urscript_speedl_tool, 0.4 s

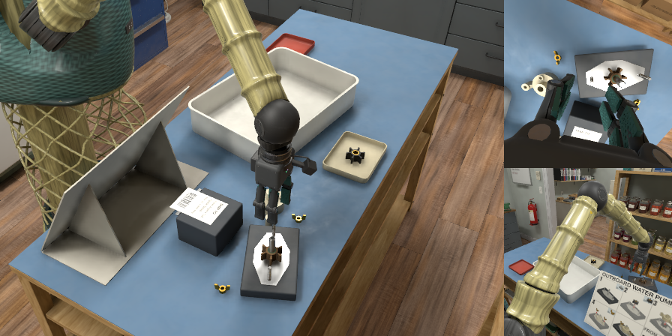R 50 860 845, 0 100 1, -46 1 -89, 56. Base. Camera 989, 0 67 75, 100 0 0

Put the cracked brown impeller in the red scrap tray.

speedl(in_tool([0.063, 0.124, 0.000, 0.00, 0.01, 0.33]), a=5)
rq_move(128)
set_base([0.000, 0.000, 0.000])
